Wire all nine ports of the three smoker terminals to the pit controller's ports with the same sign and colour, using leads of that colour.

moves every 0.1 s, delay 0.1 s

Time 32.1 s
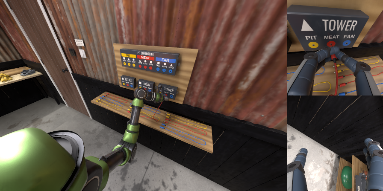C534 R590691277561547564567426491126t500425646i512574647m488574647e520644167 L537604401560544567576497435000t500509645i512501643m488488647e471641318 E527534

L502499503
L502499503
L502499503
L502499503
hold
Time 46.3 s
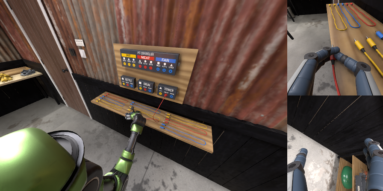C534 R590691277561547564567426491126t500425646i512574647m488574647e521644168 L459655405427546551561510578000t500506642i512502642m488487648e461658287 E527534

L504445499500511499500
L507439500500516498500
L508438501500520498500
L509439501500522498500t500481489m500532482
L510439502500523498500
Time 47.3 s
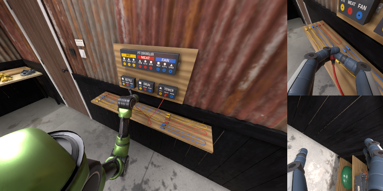C534 R590691277561547564566426491126t500425646i512574647m488574647e521644168 L466606407467550580594506535000t500506642i512502642m488487648e460648311 E527534

L509440503500523497500
L509440503499523497500t500481490m500532481
L509440503499523497500
L509440503499523498500
L510442504499522497500
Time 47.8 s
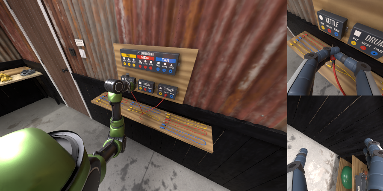C534 R590691277561547564566426491126t500425646i512574647m488574647e521644167 L471581409497552586600502502000t500506642i512502642m488487648e453630333 E527534

L510447507500522497500
L511454510500522497500
L512463515500522498500
L512471519500521498500t500481490m500533480
L513478522500520497500
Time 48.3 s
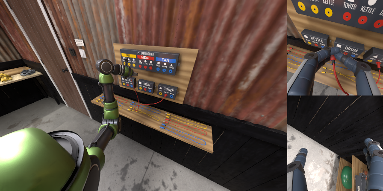C534 R590691276561547564566426491126t500425646i512574647m488574647e521644167 L476561413527552581595499469000t500506642i512502642m488487648e446612346 E527534

L513484525500519497500
L513488526500518497500
L513490526500517498500
L511492522500515498500
L509493517500512499500t500482491
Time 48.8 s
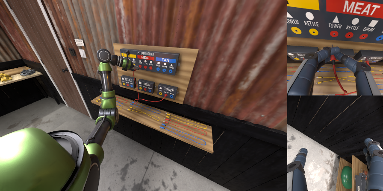C534 R590691276561547564566426491126t500425646i512574647m488574647e521644167 L482555424550551570583495445000t500506643i512502642m488487648e444600351 E527534

L506496510500507499500
Lt500484492i500510494m500531481
Lt500489496i500506497m500527485
Lt500494499i500501500m500523488
Lt500495499i500499500m500520490
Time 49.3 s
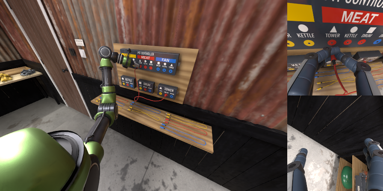C534 R590691276561547564566426491126t500425646i512574647m488574647e521644167 L484554428556551566578494438000t500508644i512502642m488488647e444596352 E527534

Lt500493497i500500499
Li500501499m500518491
L501498497
hold
Lt500490496m500518491
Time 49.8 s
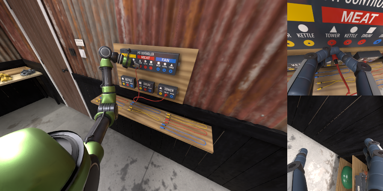C534 R590691276561547564566426491126t500425646i512574647m488574647e521644167 L484554428556550566578494438000t500510645i512501642m488489646e444596352 E527534

Lt500489496i500502499m500519491
Lt500488495i500503499
Lm500520490
Lt500487495
L500499499501501500500t500486494i500504498m500521490
L500499499501504500500m500522489
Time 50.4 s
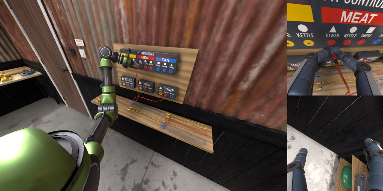C534 R590691276561547564566426491126t500425646i512574647m488574647e521644167 L485554428556551566578494438000t500510645i512502642m488489646e444596352 E527534

L500499500502505499500t500485493i500505497
L500499501502506499500i500505497m500523488
L500499502502506499500t500484492
L500499501502507499500t500483492i500506497m500524488
L500499501502506499500
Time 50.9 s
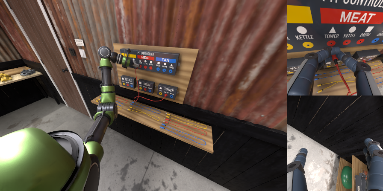C534 R590691276561547564566426491126t500425646i512574647m488574647e521644167 L484554429561549563574495433000t500509645i512503642m488489646e443595352 E527534

L501499501m500525487
L502499502t500482491i500506496
L503499503i500507496m500526486
L503499503t500481490
L503498503i500507496
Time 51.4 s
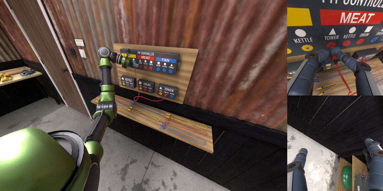C534 R590691276561547564566426491126t500425646i512574647m488574647e521644167 L485554430565547560570495429000t500509645i512503642m488489646e443593353 E527534

Lt500480490m500527486
Li500508496m500527485
Lt500477487i500510494m500529483
Lt500476486i500511493m500530482
hold
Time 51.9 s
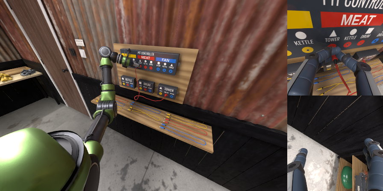C534 R590691277561547564566426491126t500425646i512574647m488574647e521644167 L485554431565547560570495429000t500509645i512504642m488489646e443593353 E527534

Lt500476487
hold
hold
hold
hold
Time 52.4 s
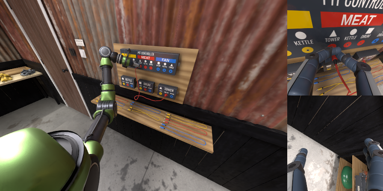C534 R590691277561547564566426491126t500425646i512574647m488574647e521644167 L485554431564547560570495429000t500508644i512504641m488489646e443593353 E527534

hold
Lt500475485i500511493m500532481
L504500502t500472483i500513491m500534479
L506501504i500514491
L508501504
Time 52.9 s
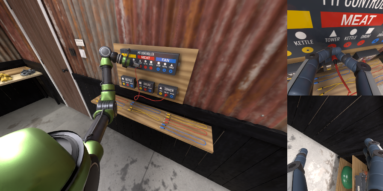C534 R590691277561547564566426491126t500425646i512574647m488574647e521644168 L486554432564547560570495429000t500508644i512505641m488489646e443592353 E527534

L508501504
L507500504
L507501504
L507501504
L507501505
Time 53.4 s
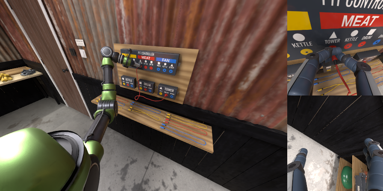C534 R591691277561547564566426491126t500425646i512574647m488574647e521645168 L487554433564547560570495429000t500508644i512505641m488489646e445592354 E527534

hold
hold
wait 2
L506500504
L506499505
hold
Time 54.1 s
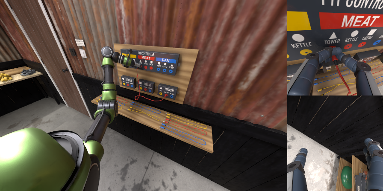C534 R591691277561547564566426491126t500425646i512574647m488574647e521645168 L488554434564547560570495429000t500508644i512505641m488489646e445591354 E527534

L506498503
L505499503
hold
L506500504
hold
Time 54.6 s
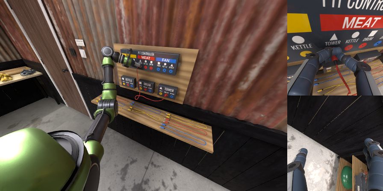C534 R591691277561547564566426491126t500425646i512574647m488574647e521645168 L488554434564547560570495429000t500508644i512505641m488489646e445591354 E527534

L507500504
hold
L507499503
L507499504
hold
Lt500469479m500530485
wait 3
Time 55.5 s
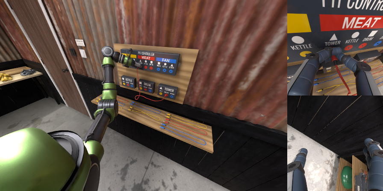C534 R591691277561547564566426491126t500425646i512574647m488574647e521645168 L488554434564548560570495429000t500507643i512505641m488488646e445591354 E527534

L502499500500500500500
L501498499
L500498498
L499497496
hold
hold
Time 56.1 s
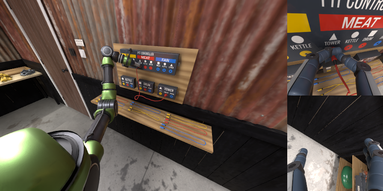C534 R590691277561547564566426491126t500425646i512574647m488574647e521644167 L487554433564548560571495429000t500507643i512505641m488488647e444591353 E527534

Lt500471480m500532482
hold
hold
Lt500484491i500507496m500518493
L499497496t500499500i500501500m500501500
Lt500501500i500499500m500499500
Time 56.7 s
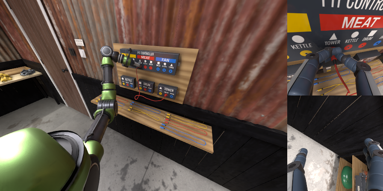C535 R590691276561547564566426491126t500425646i512574647m488574647e521644167 L487554433564548560570495429000t500508644i512504641m488487648e444591353 E527534

L498497494t500502500i500498500m500498500
L493494488t500502499i500496500m500497499
L486491480501500500500t500504500i500489502m500497499
L477490471501499499500t500504501i500486504m500498499
L473494465501496499500t500505501i500486504m500501499
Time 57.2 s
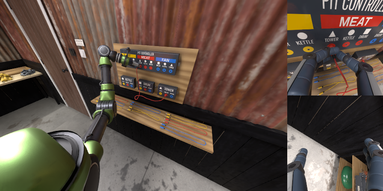C534 R590691276561547564566426491126t500425646i512574647m488574647e521644167 L482551427564547561571496429007t500513644i512495643m488483647e441593352 E527534

L477509467502489498500t500503501i500490503
L485525473503483498500t500502501i500494502
L492538479504479497500t500501501
L495542481504478496500i500498501
L495543481504478496500t500501500
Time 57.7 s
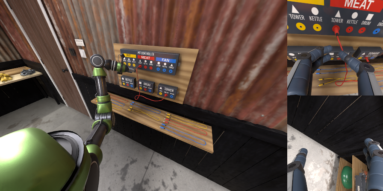C534 R590691276561547564566426491126t500425646i512574647m488574647e521644167 L475562417549542576585496448014t500516646i512485646m488484647e439615343 E527534

L495543481505478496500
L495543481505478496500
L495543482505477495500
L495543482505477495500
L495543482505477496500
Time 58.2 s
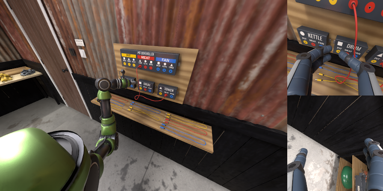C534 R590691277561547564566426491126t500425646i512574647m488574647e521644167 L472580410523533591597492478015t500517645i512485646m488484647e446639323 E527534

L495543482505477496500
L495543482505477496500
L495543483505477495500
L494543483505478495500
L494543483505478496500
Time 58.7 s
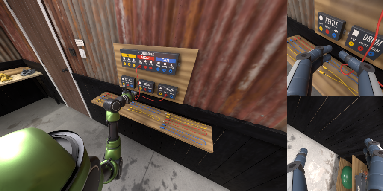C534 R590691277561547564566426491126t500425646i512574647m488574647e521645168 L469599404493526596598485511015t500517645i512485646m488484647e454655295 E527534

L495544484505477496500
L496544487503477497500
L498543491501477498500
L500540497497478500500
L502538503493479502500
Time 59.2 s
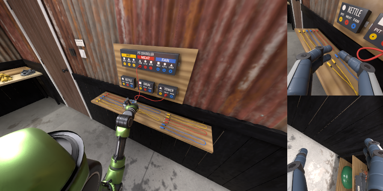C534 R590691277561547564566426491126t500425646i512574647m488574647e521645168 L467617399465524591590481540015t500517645i512485646m488484647e455660277 E527534

L504533510489480503500
L505529515486482504500
L506525518484483504500
L507524519482485504500
L507523519482485504500
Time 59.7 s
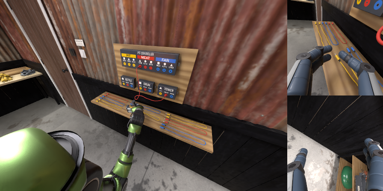C534 R590691277561547564567426491126t500425646i512574647m488574647e521644168 L468632405439538570574497567015t500517645i512485646m488484647e462658287 E527534

L508523519482485504500
L507523519482485504500
L507522519483485504500
L507521519484486504500
L506520517485487503500
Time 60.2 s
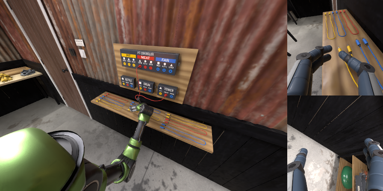C534 R590691277561547564567426491126t500425646i512574647m488574647e521644168 L471641412425547545559518579015t500517645i512485646m488484647e469651301 E527534

L505516514487489503500
L504512510491492502500
L502507506495495501500
L501503502
hold
